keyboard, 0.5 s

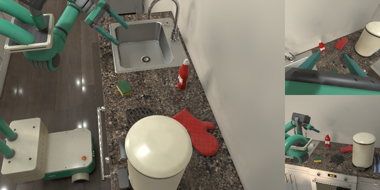R -98 738 917, 73 64 -23, -40 14 -91, 100. Camera 2085, 0 80 60, 100 -1 0

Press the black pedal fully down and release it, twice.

> d20 f1 s120 k1 e1 x30
